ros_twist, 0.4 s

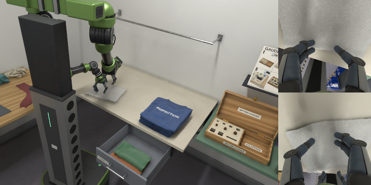R 594 29 857, 1 0 -100, 1 -100 0, 50, tips 0 -35 145, 12 33 147, -12 33 147. L 414 13 857, -1 -1 -100, 14 -99 1, 50, tips 0 34 145, 12 -33 146, -12 -33 146. Base. Camera -904 -853 1854, 79 30 -53, 41 -91 8

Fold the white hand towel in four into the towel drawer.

right_twist: {linear: {x: -0.005, y: -0.002, z: -0.048}, angular: {x: 0.00, y: 0.00, z: 0.06}}
right_gripper: {position: 0.051}
right_thumb: {thumb_x: 0.000, thumb_y: 0.000, thumb_z: 0.000}
right_index: {index_x: 0.000, index_y: 0.000, index_z: 0.000}
right_middle: {middle_x: 0.000, middle_y: 0.000, middle_z: 0.000}
left_twist: {linear: {x: -0.006, y: -0.001, z: -0.048}, angular: {x: 0.00, y: 0.00, z: -0.06}}
left_gripper: {position: 0.050}
left_thumb: {thumb_x: 0.000, thumb_y: 0.000, thumb_z: 0.000}
left_index: {index_x: 0.000, index_y: 0.000, index_z: 0.000}
left_middle: {middle_x: 0.000, middle_y: 0.000, middle_z: 0.000}
cmd_vel: {linear: {x: 0.000, y: 0.000}, angular: {z: 0.000}}
